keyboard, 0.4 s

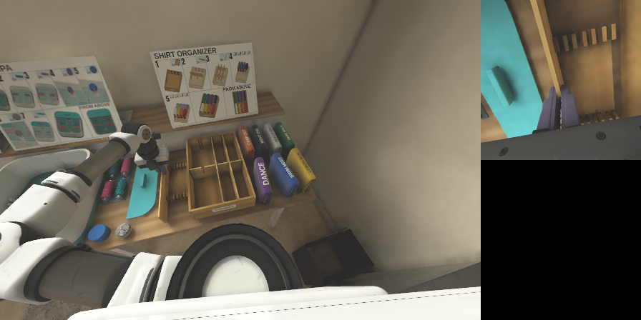R -333 571 387, 0 100 0, 97 0 24, 4. Base. Camera 642, 0 78 62, 100 0 0

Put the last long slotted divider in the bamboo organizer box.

> r36 x4
